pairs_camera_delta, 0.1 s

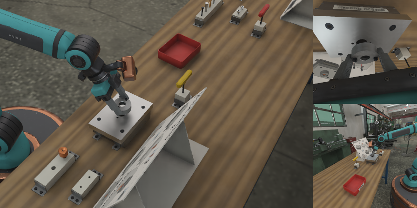R -114 1 1281, 46 69 56, 25 -71 66, 59. Camera 1041, 2 -68 -73

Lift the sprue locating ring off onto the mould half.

position x=+26 y=-17 z=+4 rotation rx=+0.0 ry=+0.1 rz=-0.1 grip=-10
